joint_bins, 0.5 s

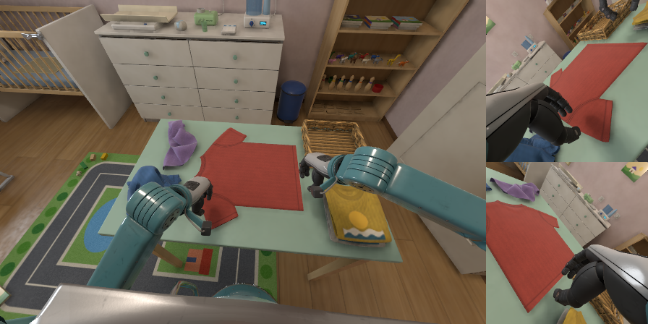R joints 50 48 -62 126 31 -75 53, 445 -159 906, 0 0 -100, 96 27 0, 32, tips 16 25 124, 21 70 125, 4 74 125. L joints 2 15 -27 139 -3 -94 23, 358 138 879, 0 0 -100, -99 13 0, 32, tips 16 -25 124, 21 -70 125, 4 -73 125. Torso joints 326. Base. Camera 136 6 1374, 61 5 -79, 9 -100 0

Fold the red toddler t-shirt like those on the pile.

111 131 116 114 118 167 104 94 128 129 128 128 128 128 128 128 128 115 134 121 114 128 159 126 91 128 126 128 128 128 128 128 128 128 128 128 128 128
